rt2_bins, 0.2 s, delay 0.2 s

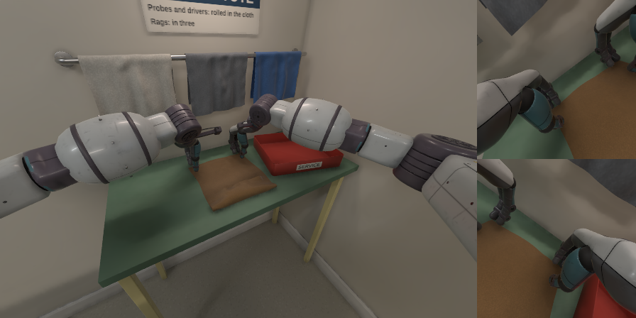R 919 -227 31, 2 2 -100, 96 29 3, 28, tips 21 34 153, 30 82 155, 6 82 154. L 878 -30 35, 4 -1 -100, -100 -7 -3, 28, tips 21 -34 153, 30 -82 155, 6 -82 155. Base. Head -17 33. Camera 267 -26 437, 80 -25 -54, -29 -96 0

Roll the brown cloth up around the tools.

0 128 128 125 128 127 128 195 128 128 128 128 128 128 128 128 128 128 128 125 128 128 128 196 128 128 128 128 128 128 128 128 128 128 128 128 128 128
